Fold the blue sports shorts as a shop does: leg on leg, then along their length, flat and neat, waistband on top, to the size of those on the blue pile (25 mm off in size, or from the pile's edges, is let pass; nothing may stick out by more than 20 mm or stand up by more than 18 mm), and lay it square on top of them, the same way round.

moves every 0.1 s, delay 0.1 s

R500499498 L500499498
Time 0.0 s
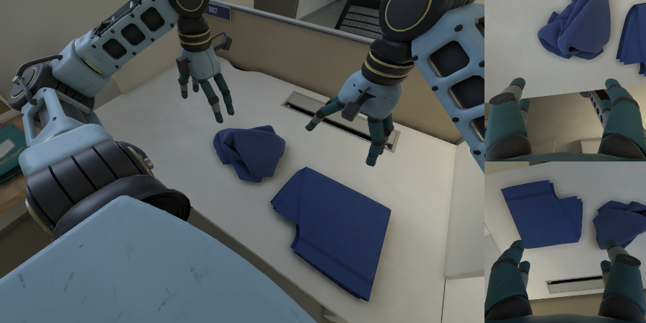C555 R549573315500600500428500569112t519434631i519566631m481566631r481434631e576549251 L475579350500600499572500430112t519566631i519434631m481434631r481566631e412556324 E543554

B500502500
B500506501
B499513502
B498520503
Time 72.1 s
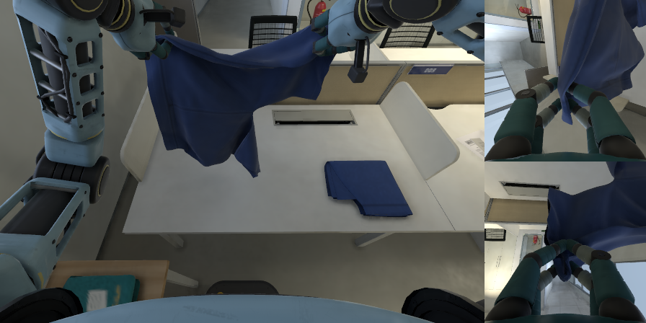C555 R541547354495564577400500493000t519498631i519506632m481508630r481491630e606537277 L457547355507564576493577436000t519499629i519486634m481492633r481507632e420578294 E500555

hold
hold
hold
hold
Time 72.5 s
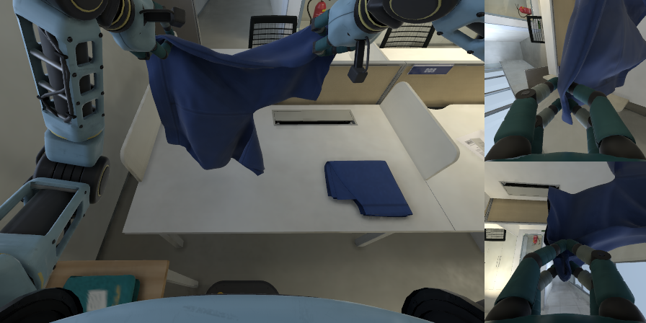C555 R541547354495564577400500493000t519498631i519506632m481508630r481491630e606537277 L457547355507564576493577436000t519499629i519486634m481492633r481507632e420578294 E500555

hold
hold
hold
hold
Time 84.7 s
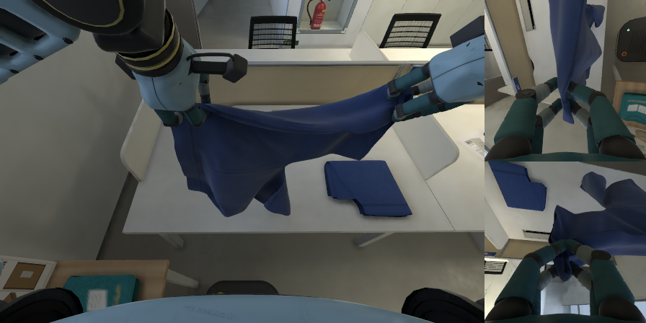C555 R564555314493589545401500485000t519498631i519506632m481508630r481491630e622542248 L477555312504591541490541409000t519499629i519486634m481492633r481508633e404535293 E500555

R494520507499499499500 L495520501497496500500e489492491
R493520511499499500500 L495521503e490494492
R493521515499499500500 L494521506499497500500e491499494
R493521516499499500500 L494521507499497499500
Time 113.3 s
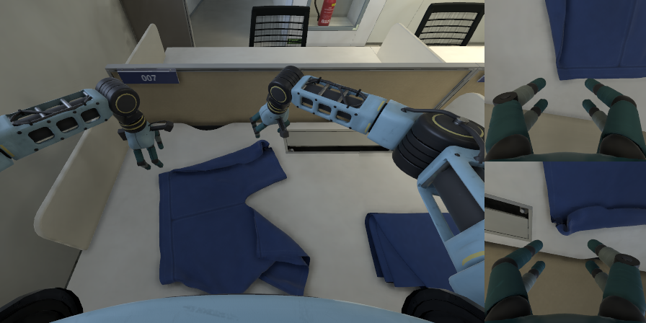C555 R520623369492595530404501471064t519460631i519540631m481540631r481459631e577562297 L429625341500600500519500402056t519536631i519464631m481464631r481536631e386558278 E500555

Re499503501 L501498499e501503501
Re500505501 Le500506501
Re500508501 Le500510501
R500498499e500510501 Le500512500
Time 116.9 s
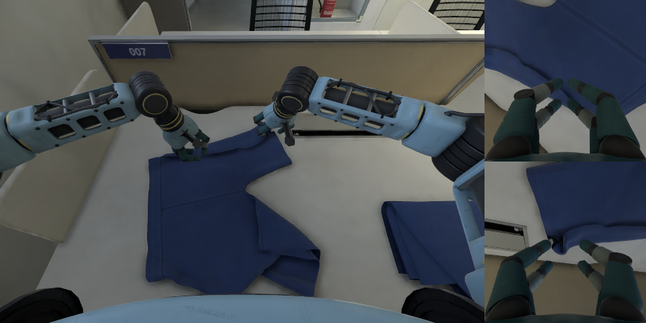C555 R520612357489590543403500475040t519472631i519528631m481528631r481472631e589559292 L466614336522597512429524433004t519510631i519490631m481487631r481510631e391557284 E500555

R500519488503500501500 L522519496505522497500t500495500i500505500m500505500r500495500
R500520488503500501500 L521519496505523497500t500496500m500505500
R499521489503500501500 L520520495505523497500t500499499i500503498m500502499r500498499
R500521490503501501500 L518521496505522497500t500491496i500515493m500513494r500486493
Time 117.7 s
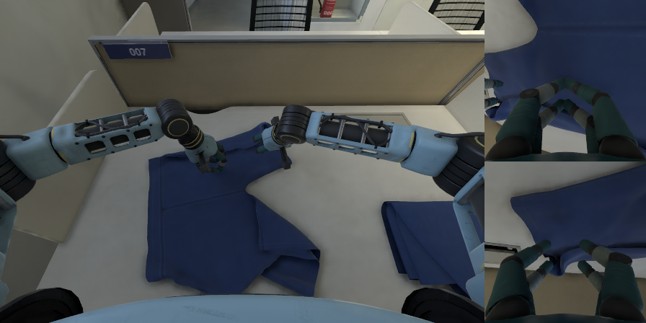C555 R519626352488587548403500476040t519472631i519528631m481528631r481472631e592565288 L478628334532594509409534474000t519505630i519495631m481494631r481503631e397565287 E500555

R499518497 L504519498
hold
hold
hold
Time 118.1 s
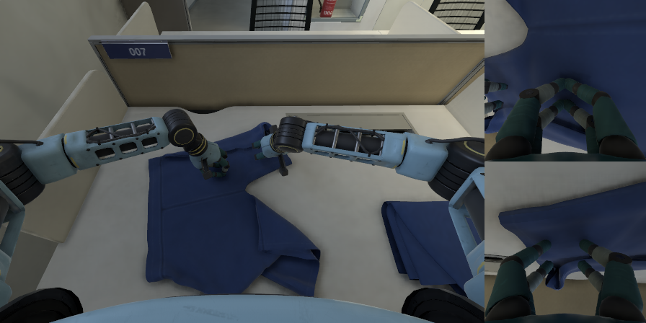C555 R519631351488587549403500476040t519472631i519528631m481528631r481472631e591568288 L480634334533594508409534476000t519504630i519495631m481494631r481503630e398568288 E500555

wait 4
R500499500 L500500499
hold
hold
hold
R499499506 L500501499
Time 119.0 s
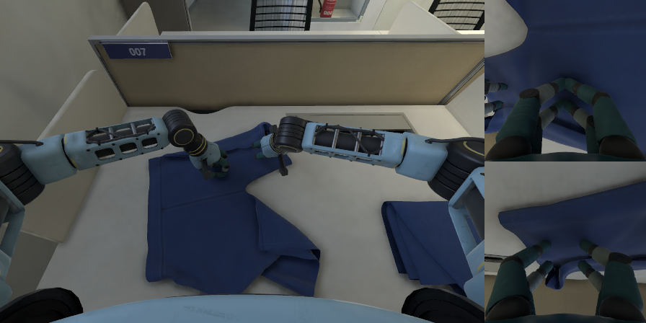C555 R519631351488587549403500476040t519472631i519528631m481528631r481472631e591568288 L480634334533594508409534476000t519504630i519495631m481494631r481503630e398568288 E500555

R498498512 L500502499
R498498517 L500503499
R497499518
R498500518
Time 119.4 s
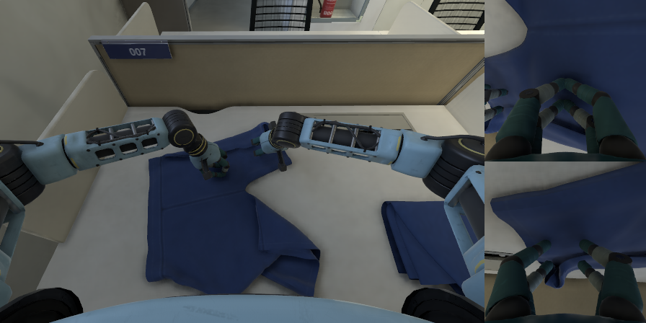C555 R518631355488587549403500476040t519472631i519528631m481528631r481472631e590568290 L480634334533594509409535476000t519504630i519495631m481494631r481503630e398568288 E500555

R498500518 L500502499
R498499518
R498499519
R498499519
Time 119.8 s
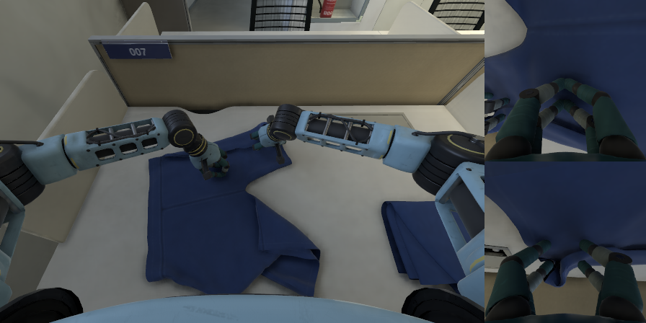C555 R518631362488587548403500476040t519472631i519528631m481528631r481472631e586568291 L480634334533594509409535476000t519504630i519495631m481494631r481503630e398568288 E500555

R498499519
R498499518
R498499517
R498499512
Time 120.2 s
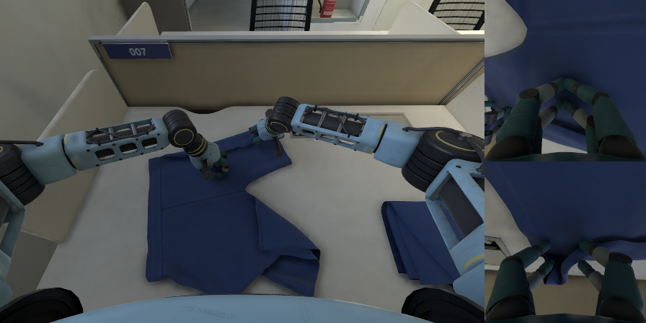C555 R517631368488587548403500476040t519472631i519528631m481528631r481472631e582568293 L480634334533594509409535476000t519504630i519495631m481494631r481503630e398568288 E500555

hold
hold
hold
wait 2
R499500506t500488500i500511500m500512500r500488500
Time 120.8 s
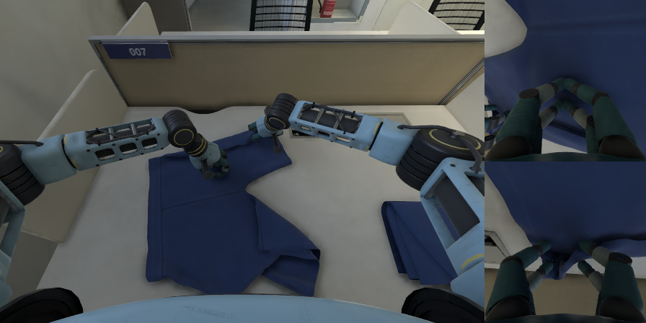C555 R517631370488587549403500476040t519472631i519528631m481528631r481472631e580568294 L480634334534594509409535476000t519504630i519495631m481494631r481503630e398568288 E500555

R498499512t500480500i500520500m500520500r500479500
R496499517
R496499518
R496499519
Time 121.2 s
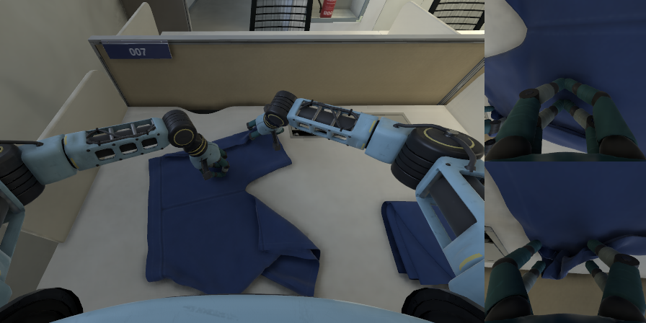C555 R516631374488587548403500476071t519455631i519543632m481543631r481457632e577568295 L480634334533594509409535476000t519504630i519495631m481494631r481503630e398568288 E500555

R496499519
R496499519
R496499519
R496499519
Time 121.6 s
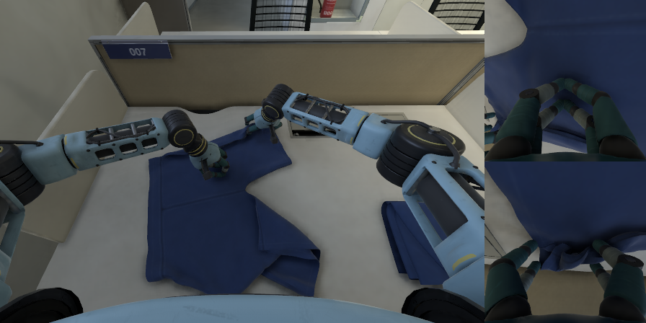C555 R515631380488587548403500476079t519452631i519548631m481547631r481452631e571568297 L480634334533594509409535476000t519504630i519495631m481494631r481503630e398568288 E500555

R496499519
R496499518
R496499519
R496499519
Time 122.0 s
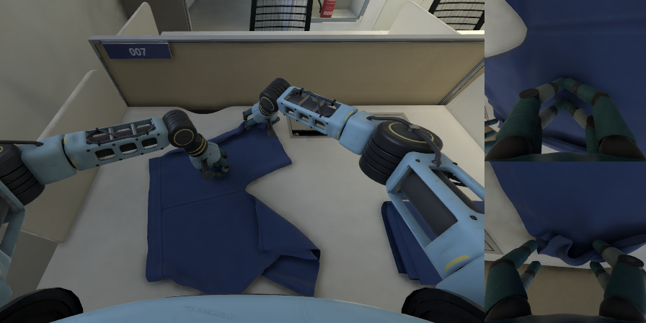C555 R514631387488587548403500476079t519452631i519548631m481548631r481452631e563568298 L480634334534594509409535476000t519504630i519495631m481494631r481503630e398568288 E500555

R496499518
R497499512
hold
hold
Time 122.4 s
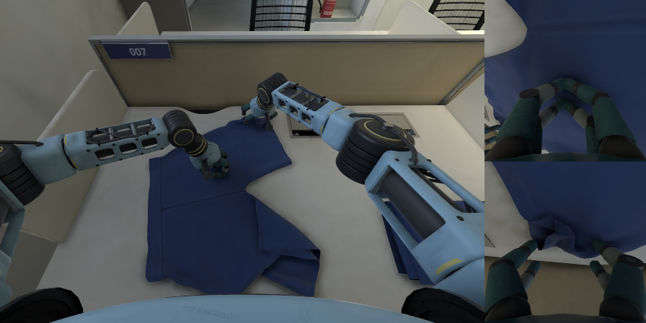C555 R512631393488587548403500476079t519452631i519548631m481548631r481452631e552567299 L480634334534594509409535476000t519504630i519495631m481494631r481503630e398568288 E500555

hold
hold
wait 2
R501500498
R501500497
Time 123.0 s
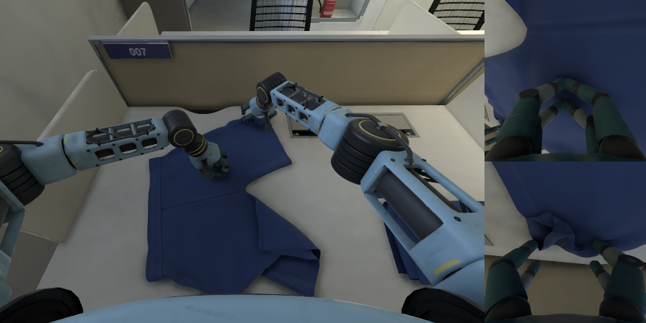C555 R512631394488587549403500476079t519452631i519548631m481548631r481452631e551567299 L480634334534594509409535476000t519504630i519495631m481494631r481503630e398568288 E500555

hold
hold
hold
hold
R501489497
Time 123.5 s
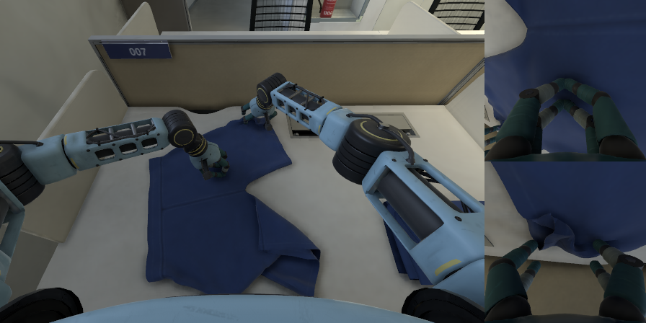C555 R512631393488587549403500476079t519452631i519548631m481548631r481452631e552567299 L480634334534594509409535476000t519504630i519495631m481494631r481503630e398568288 E500555

R501481495
R501481495
hold
hold
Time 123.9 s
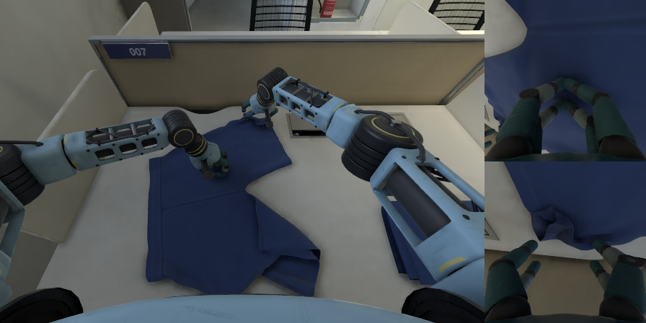C555 R512626392488587549403500477079t519452631i519548631m481548631r481452631e555566299 L480634334534594509409535476000t519504630i519495631m481494631r481503630e398568288 E500555

hold
hold
R501499498
R501498497t500506500i500494500m500494500r500505500
R504491490503501501500t500512500i500488500m500488500r500511500e523494501
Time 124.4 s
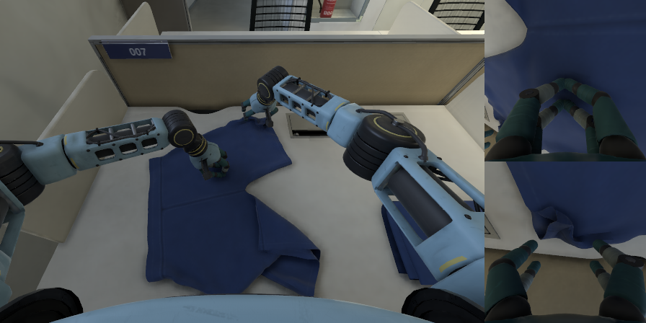C555 R512626392488587549403500476079t519453631i519548631m481547631r481452631e556566299 L480634334534594509409535476000t519504630i519495631m481494631r481503630e398568288 E500555

R507484481506502501500t500512500m500488500r500511500e542493498
R509484471508503502500t500512500i500488500m500488500r500511500
R510490464508503502500t500512500i500488500m500488500r500511500
R508500463507503502500t500512500i500488500m500488500r500512500
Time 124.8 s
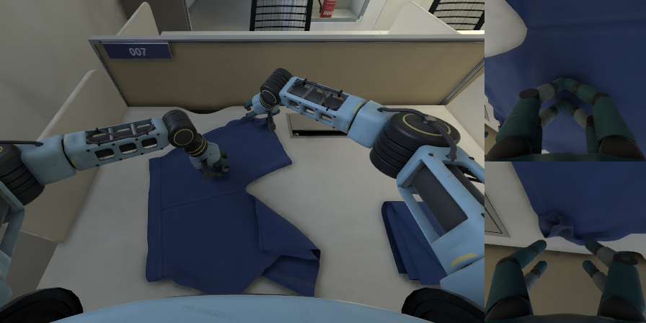C555 R514621387489583555402501479051t519467631i519535631m481534631r481464631e567564299 L480634334534594509409535476000t519504630i519495631m481494631r481503630e398568287 E500555

R506508466506502502500t500512500i500488500m500488500r500512500
R503515473t500513500i500487500m500488500r500513500
R502520481t500506500i500488500m500489500r500513500
R501523489t500505500i500494500m500494500r500506500
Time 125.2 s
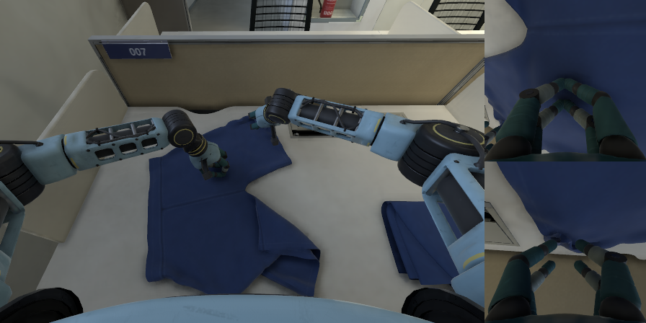C555 R516624376489579561402500481021t519483631i519520631m481520631r481478632e580566295 L480634334534594509409535476000t519504630i519495631m481494631r481503630e398568288 E500555

R501522495i500496500m500495500r500506500
R501516498t500506499i500494498m500494498r500506498
Rt500501500i500498500m500498500r500503500
Rr500501500
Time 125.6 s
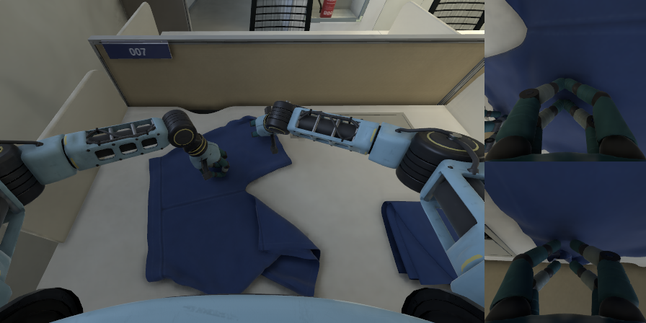C555 R516630375489579560402500481010t519488631i519513631m481513631r481486631e580569294 L480634334534594509409535476000t519504630i519495631m481494631r481503630e398568288 E500555

R500500499
Rt500499500
hold
hold
hold
R500500500
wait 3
R500500505
R501500511
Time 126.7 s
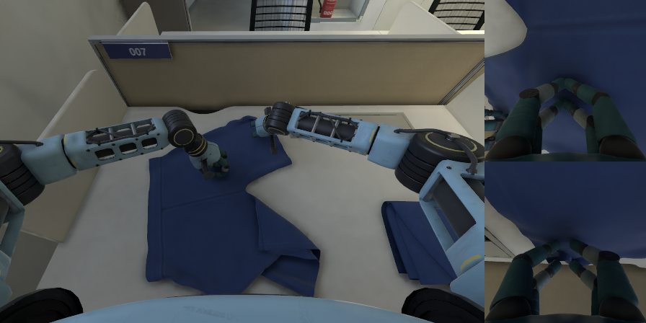C555 R516631375488579560402500481012t519486631i519514631m481514631r481486631e580569294 L480634334534594509409535476000t519504630i519495631m481494631r481503630e398568288 E500555

R501500516
R501499517
R501499518
R502499517
